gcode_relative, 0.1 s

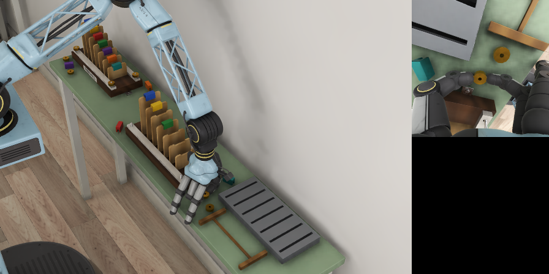R 585 -338 4, 0 0 -100, -95 -32 0, 22, tips 0 -25 157, 30 114 166, 0 21 159, -30 114 165. Base. Camera -60 -1420 1284, 40 66 -63, 86 -51 0

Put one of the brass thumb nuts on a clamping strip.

G91 G1 X-0.3 Y-0.1 Z6.7 A0.0 B0.0 C0.0 S6.9
M100 (index) 0.0 -2.8 1.2
M100 (middle) 0.0 -0.9 0.0
M100 (ring) 0.0 -2.2 1.7
